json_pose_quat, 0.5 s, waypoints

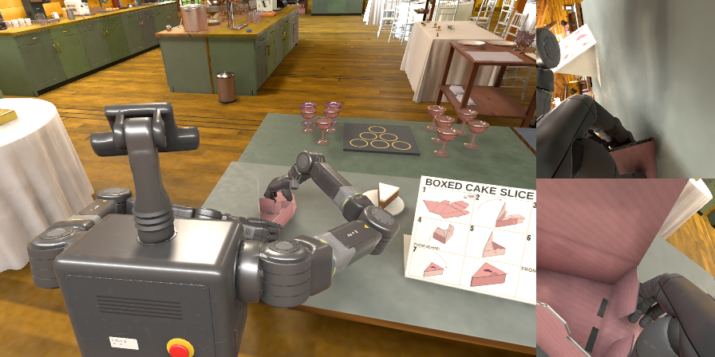R 570 -166 799, 1 0 -100, 28 96 0, 40, tips 14 19 125, 21 74 125, 4 74 125, -12 75 122, -28 77 109. L 402 -143 808, 73 -27 -63, 35 94 0, 21, tips 16 -18 124, 21 -53 126, 5 -55 123, -12 -56 121, -28 -88 110. Base. Camera -343 -259 1508, 83 12 -54, 12 -99 -3
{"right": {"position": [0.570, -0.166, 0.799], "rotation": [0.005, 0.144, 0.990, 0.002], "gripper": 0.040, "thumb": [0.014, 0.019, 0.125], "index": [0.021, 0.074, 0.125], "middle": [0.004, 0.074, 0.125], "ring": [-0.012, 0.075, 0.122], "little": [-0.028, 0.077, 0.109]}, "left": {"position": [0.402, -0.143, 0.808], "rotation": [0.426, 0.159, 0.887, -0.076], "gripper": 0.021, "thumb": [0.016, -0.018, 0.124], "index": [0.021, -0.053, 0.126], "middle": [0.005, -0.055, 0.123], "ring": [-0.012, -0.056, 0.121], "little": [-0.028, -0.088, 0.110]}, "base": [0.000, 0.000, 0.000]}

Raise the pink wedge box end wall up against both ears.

{"right": {"position": [0.561, -0.165, 0.792], "rotation": [0.003, 0.141, 0.990, 0.002], "gripper": 0.041, "thumb": [0.019, 0.019, 0.125], "index": [0.022, 0.075, 0.125], "ring": [-0.012, 0.074, 0.122]}, "left": {"position": [0.405, -0.143, 0.804], "rotation": [0.425, 0.161, 0.888, -0.076], "gripper": 0.006, "thumb": [0.016, -0.059, 0.110], "index": [0.018, -0.026, 0.112], "middle": [0.005, -0.044, 0.117], "ring": [-0.012, -0.055, 0.120]}}
